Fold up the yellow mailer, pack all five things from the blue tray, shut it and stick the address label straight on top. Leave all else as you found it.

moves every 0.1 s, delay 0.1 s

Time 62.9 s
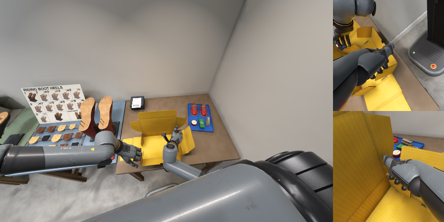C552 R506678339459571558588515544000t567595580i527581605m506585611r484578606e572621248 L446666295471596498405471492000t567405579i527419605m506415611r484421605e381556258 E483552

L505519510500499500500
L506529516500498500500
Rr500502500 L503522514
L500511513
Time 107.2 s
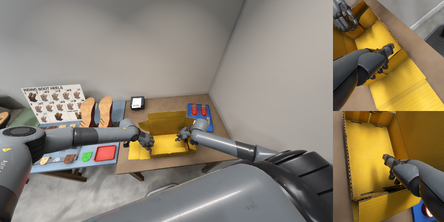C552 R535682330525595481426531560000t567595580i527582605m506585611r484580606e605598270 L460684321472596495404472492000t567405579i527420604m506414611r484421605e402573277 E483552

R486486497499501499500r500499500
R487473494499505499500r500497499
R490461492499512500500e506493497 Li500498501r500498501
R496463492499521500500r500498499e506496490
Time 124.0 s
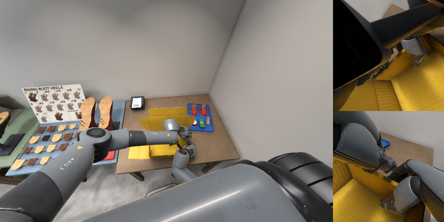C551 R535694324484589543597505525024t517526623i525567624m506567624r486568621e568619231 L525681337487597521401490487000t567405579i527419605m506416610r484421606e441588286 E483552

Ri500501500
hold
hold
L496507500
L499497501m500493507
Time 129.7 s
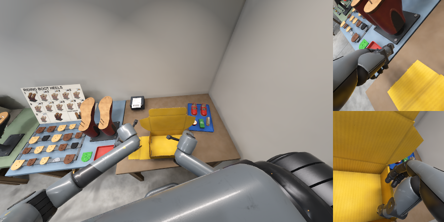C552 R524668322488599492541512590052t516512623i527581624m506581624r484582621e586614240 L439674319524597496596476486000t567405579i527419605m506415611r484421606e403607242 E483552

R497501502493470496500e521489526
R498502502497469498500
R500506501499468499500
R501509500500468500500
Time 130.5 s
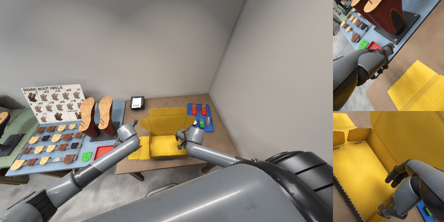C552 R524674322509598483453519586052t516512623i527581624m506581624r484582621e604601259 L439674319524597496596476486000t567405579i527419605m506415611r484421606e403607242 E483552

hold
hold
R499500499500500500500
R500500500i500501501
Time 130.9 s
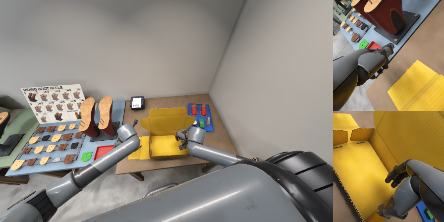C552 R524674322509598483453519586052t516512623i527581624m506581624r484581621e604601260 L439674319524597496596476486000t567405579i527419605m506415611r484421606e404607242 E483552

Rt516508501i501510500m500505501r500501500
Rt541528495i503529495m500520502r499511500
Rt553550479i505549481m500545496r497532497
Rt537565462i505547475m500559482r495550485
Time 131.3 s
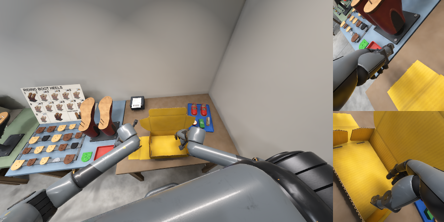C552 R524674322509598483453519586054t558537619i530611619m506604627r483595621e604601260 L439674319524597496596476486000t567405579i527419605m506415611r484421606e404607242 E483552

Rt496567456i503527483m500548476r496544481
Rt484544470i501510492r498524485
Rt490516489i501505495m500505495r499512489
Rt497503498i500496502m500495504r499505495
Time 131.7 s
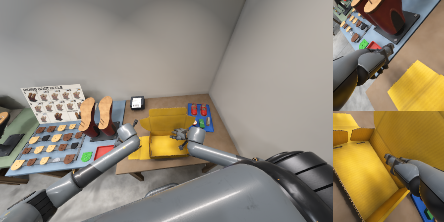C552 R524674322509598483453519586028t562601576i533639600m506650604r479639602e604601260 L439674319524597496596476486000t567405579i527419605m506415611r484421606e404607242 E483552

Rt502498501i497474512m500478514r501494504
Rt502497502i495452510m500456513r503468514
Rt503496503i496454501m500447502r505449509
Rt504496503i497469492m500460493r504451498
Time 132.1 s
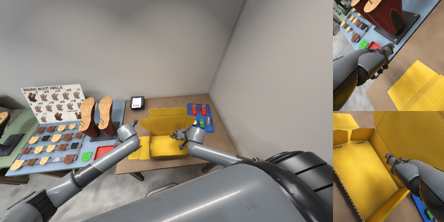C552 R524674322509598483453519586000t564598578i528594611m506605619r482609614e604601260 L439674319524597496596476486000t567405579i527419605m506415611r484421606e404607242 E483552

Ri499487494r502472494
Rm500493496
Rm500498499r500496498
R500502501500498500500 L500501500
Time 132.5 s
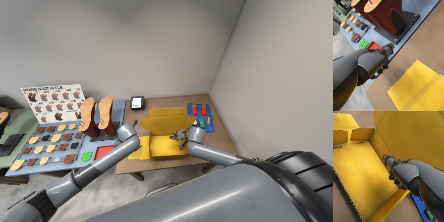C552 R524674322509598483453519586000t567595580i527581605m506585611r484580607e604601260 L439674319524597496596476486000t567405579i527419605m506415611r484421606e404607242 E483552

R502511504500486500500 L500508500
R505520507500474500500 L501516500
R508524510500469500500 L502520500e504502502
R508527510499471500500 L501522500e504502503
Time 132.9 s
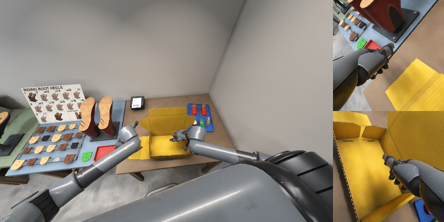C552 R526681325515598487428519567000t567595580i527581605m506585611r484579606e606596269 L440680319524597496596476486000t567405579i527419605m506415611r484421606e405608242 E483552

R506535507500482501500 L501528500e508505502
R502540503 L501532499e511506503
R500533499500499500500 L501522498
R500522498
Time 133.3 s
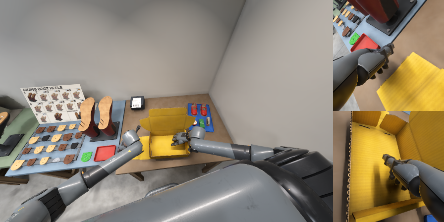C552 R527696327516598489418520554000t567595580i527581605m506585611r484579606e602599274 L440691319524597496596476486000t567405579i527419605m506415611r484421606e409610243 E483552

R499516500 L500500500
R499513500
R501513498
R501514497m500506503
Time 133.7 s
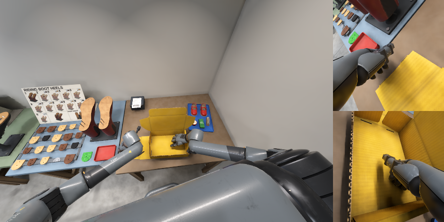C551 R526700329514599492418516554000t567595580i527581605m506580608r484579606e600602274 L440691320524597497596476486000t567405579i527419605m506415611r484421606e409610244 E483552

Rm500507504
R502513497m500508505 L499501502
Rm500509505
Rm500511506
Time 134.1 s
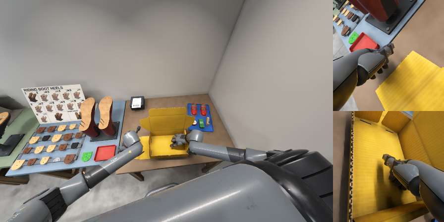C551 R526700329513599493418514555000t567595580i527581605m506579607r484579606e600602273 L440691320524597497596476486000t567405579i527419605m506415611r484421606e408610244 E483552

Rm500512506
Rm500513507
Rm500514507 L499501503
Rm500515507 L499502504
Rm500516508
Rm500518508
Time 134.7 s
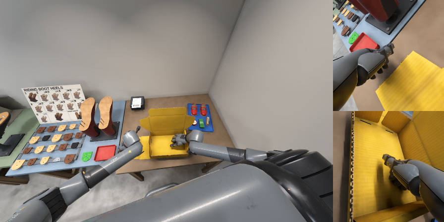C551 R526700329513599494418514555000t567595580i527581605m506579608r484579606e600602273 L440691320524597497596476486000t567405579i527419605m506415611r484421606e408610245 E483552

Rm500519508
Rm500520508
L499505504
Rm500520507 L497515506
Rm500521507 L498520506
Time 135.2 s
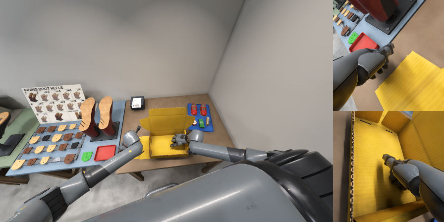C551 R526699329513599494418514555000t567595580i527581605m506580609r484579606e600602274 L440693321524597497596476486000t567405579i527419605m506415611r484421606e410611246 E483552

L503517505
Rm500522507 L507511504
L511505503
Rm500523506 L511503502
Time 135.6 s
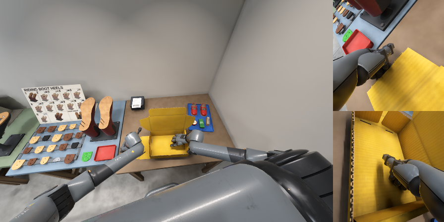C551 R526699329513599494418514555000t567595580i527581605m506580609r484579606e600602274 L441698322524597497596476486000t567405579i527419605m506415610r484421606e413612247 E483552

Rm500523506 L508502502
L506500503
Rm500524506 L505497503m500505501
L504493503m500506500
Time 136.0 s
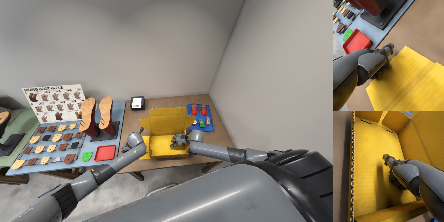C551 R526699329513599493418515555000t567595580i527581605m506580608r484579606e600602274 L443698322523597496596477486000t567405579i527419605m506410611r484421606e414612248 E483552

Rm500525506 L505489503m500508499
L507485503m500509499e494497501
Rm500525505 L510482504499501496500m500511498
Rm500526505 L513481504499501494500m500512498
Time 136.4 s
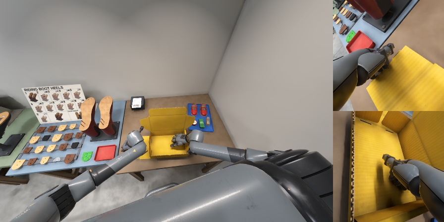C551 R526699329513599493418515555000t567595580i527581605m506581608r484579606e600602274 L444693322523597497596477486000t567405579i527419605m506409612r484421606e412611247 E483552

L516482504499500492500m500513498
L518483504498500489500m500513498
L520486504498501487500
L510492503498501491500m500509500
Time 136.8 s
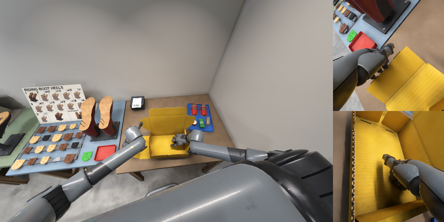C551 R526699329513599493418515555000t567595580i527581605m506582608r484579606e600602274 L450682323535594495593465486000t567405579i527419605m506417609r484421606e410610246 E483552

Rm500525505 L486497501499500499500
Rm500525505 L468506500500500506500m500497501e487493495
L465522500501500509500m500493501
L474534501501500510500m500493501
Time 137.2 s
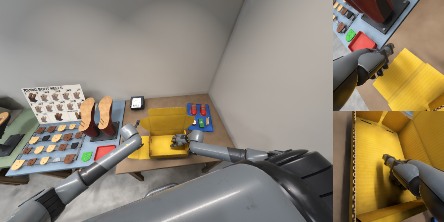C551 R526699329513599493418514555000t567595580i527581605m506583608r484579606e600602273 L444682322535594495593465486000t567405579i527419605m506423609r484421606e406609244 E483552

L490540501501500507500
Rm500523506 L506535503501500505500
Rm500523506 L519520503
L524503504e512504508
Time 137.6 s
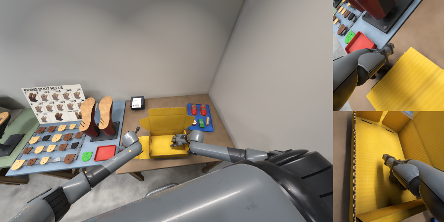C551 R526700329513599493418514555000t567595580i527581605m506583608r484579606e600602273 L440698322524597496596476485000t567405579i527419605m506416610r484421606e413612246 E483552

Rm500522506 L520490504
L517479504499500498500i500500499
L519471504498501494500t502501501
Rm500522506 L520468505498501490500i500503498
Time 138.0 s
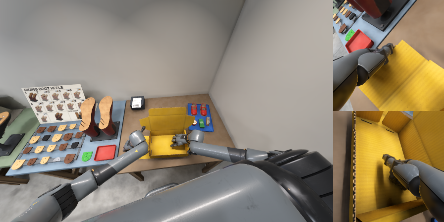C551 R526699329513599493418515555000t567595580i527581605m506583608r484579606e600602273 L448692322524597497596476486000t565404579i527416606m506416610r484421606e414612248 E483552

L524467505497501486500i500504499e494497499
Rm500521507 L528468506496501484500i500503499e497497502
L532470506496501483500i500503499e502500503
L537473506497500485500e508503504
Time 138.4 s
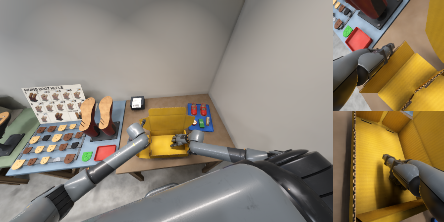C551 R526700329513599493418515555000t567595580i527581605m506583608r484579606e600602274 L460676323544590494589456487000t567405580i527419604m506416610r484421606e413612247 E483552

R501513498m500521507 L539479506497500489500i500502500e514504508
L540487506498501493500e518503511
L539495505i500501501e520503512
L536503505e521503512
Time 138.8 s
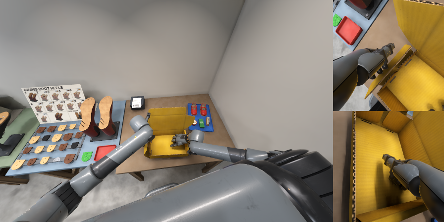C551 R526699329513599493418515555000t567595580i527581605m506583608r484579606e600602273 L477667324556582491581443488000t567405580i527420604m506416610r484421606e420613252 E483552

L531510505500500499500i500500501e521503510
Rm500520507 L520506504500500500500i500499500m500499501
L504489502500500502500
L490476502500500504500i500499500
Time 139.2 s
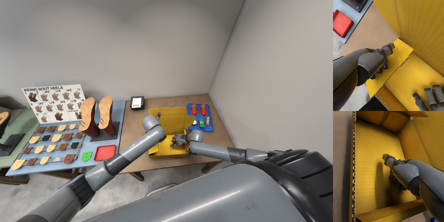C551 R526699329513599493418515555000t567595580i527581605m506583608r484579606e600602273 L488669325556582491581443487000t567405580i527420605m506415610r484421606e426614255 E483552

L483472502501500506500
L472475501501501506500m500501500
L454484500500503505500e469492492
L440497499500505504500e461490485
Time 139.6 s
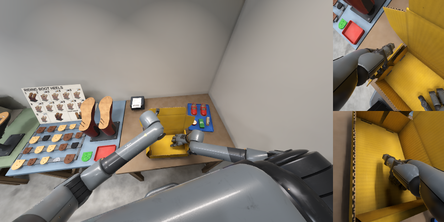C551 R526699329513599493418514555000t567595580i527581605m506583608r484579606e600602273 L478657324548587493586451486000t567405580i527419605m506415611r484421606e417611253 E483552

Rm500519507 L436510500500506503500e462489480
L449514501499505502500
L475508503
hold
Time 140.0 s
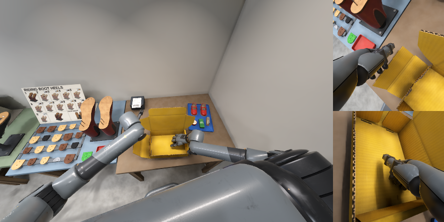C551 R526699329513599493418515555000t567595580i527581605m506582608r484579606e601602274 L457659323544589489587454479000t567405580i527419605m506415611r484421606e407608247 E483552

L500502503500500500500
hold
hold
hold
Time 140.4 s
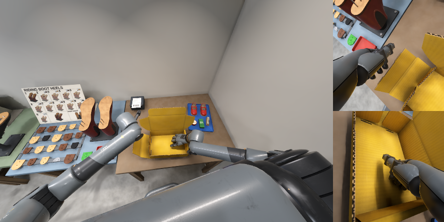C551 R526699329513599493418515555000t567595580i527581605m506582608r484579606e600602273 L455660323544589490587455479000t567405580i527419605m506415611r484421606e405608246 E483552

hold
L500502503
Rm500519507
L499502503
